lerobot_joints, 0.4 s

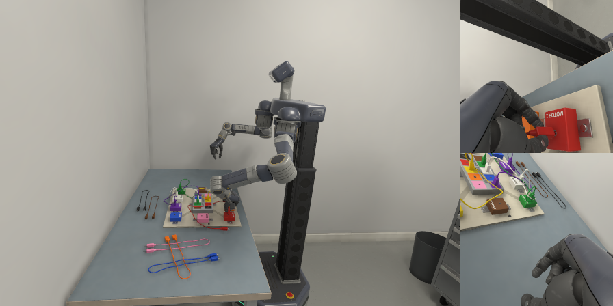R joints 105 65 -92 101 94 -69 -42, 359 -370 964, -8 11 -99, 82 57 0, 13, tips 15 27 124, 15 67 125, 6 44 74, -10 40 66, -21 39 60. L joints 66 71 -117 84 119 -76 -151, 338 216 864, 16 -40 -90, 88 47 -5, 0, tips 14 -36 123, 16 -57 125, 7 -43 65, -10 -41 58, -21 -40 53. Torso joints 653. Base. Camera 499 1340 1485, -13 -95 -27, -99 12 5
{"right_j1.pos": 105.3, "right_j2.pos": 64.6, "right_j3.pos": -92.3, "right_j4.pos": 101.2, "right_j5.pos": 94.4, "right_j6.pos": -68.8, "right_j7.pos": -41.5, "right_grip.pos": 14, "right_thumb_x.pos": 15.2, "right_thumb_y.pos": 26.9, "right_thumb_z.pos": 124.4, "right_index_x.pos": 15.0, "right_index_y.pos": 67.0, "right_index_z.pos": 125.1, "right_middle_x.pos": 6.4, "right_middle_y.pos": 43.6, "right_middle_z.pos": 74.4, "right_ring_x.pos": -9.7, "right_ring_y.pos": 40.0, "right_ring_z.pos": 65.8, "right_little_x.pos": -21.4, "right_little_y.pos": 38.8, "right_little_z.pos": 59.7, "left_j1.pos": 66.5, "left_j2.pos": 70.9, "left_j3.pos": -116.7, "left_j4.pos": 84.4, "left_j5.pos": 118.9, "left_j6.pos": -76.1, "left_j7.pos": -150.5, "left_grip.pos": 0, "left_thumb_x.pos": 14.3, "left_thumb_y.pos": -35.5, "left_thumb_z.pos": 123.4, "left_index_x.pos": 16.1, "left_index_y.pos": -56.7, "left_index_z.pos": 124.8, "left_middle_x.pos": 6.9, "left_middle_y.pos": -43.5, "left_middle_z.pos": 65.4, "left_ring_x.pos": -9.9, "left_ring_y.pos": -40.8, "left_ring_z.pos": 57.7, "left_little_x.pos": -21.4, "left_little_y.pos": -40.0, "left_little_z.pos": 52.7, "t1.pos": 652.6, "forward.pos": 0.0, "left.pos": 0.0, "turn_left.pos": 0.0}

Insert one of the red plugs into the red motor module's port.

{"right_j1.pos": 104.9, "right_j2.pos": 64.6, "right_j3.pos": -92.2, "right_j4.pos": 101.1, "right_j5.pos": 94.4, "right_j6.pos": -68.7, "right_j7.pos": -41.3, "right_grip.pos": 14, "right_thumb_x.pos": 15.4, "right_thumb_y.pos": 26.5, "right_thumb_z.pos": 124.1, "right_index_x.pos": 14.9, "right_index_y.pos": 66.6, "right_index_z.pos": 125.1, "right_middle_x.pos": 6.3, "right_middle_y.pos": 42.9, "right_middle_z.pos": 73.7, "right_ring_x.pos": -9.8, "right_ring_y.pos": 40.0, "right_ring_z.pos": 65.7, "right_little_x.pos": -21.1, "right_little_y.pos": 38.9, "right_little_z.pos": 59.2, "left_j1.pos": 63.7, "left_j2.pos": 68.0, "left_j3.pos": -116.2, "left_j4.pos": 76.9, "left_j5.pos": 120.9, "left_j6.pos": -80.2, "left_j7.pos": -153.4, "left_grip.pos": 0, "left_thumb_x.pos": 19.1, "left_thumb_y.pos": -66.9, "left_thumb_z.pos": 108.1, "left_index_x.pos": 22.0, "left_index_y.pos": -26.2, "left_index_z.pos": 108.7, "left_middle_x.pos": 6.9, "left_middle_y.pos": -44.5, "left_middle_z.pos": 62.8, "left_ring_x.pos": -9.9, "left_ring_y.pos": -42.0, "left_ring_z.pos": 56.0, "left_little_x.pos": -21.4, "left_little_y.pos": -40.9, "left_little_z.pos": 51.3, "t1.pos": 652.1, "forward.pos": 0.0, "left.pos": -0.1, "turn_left.pos": 0.0}
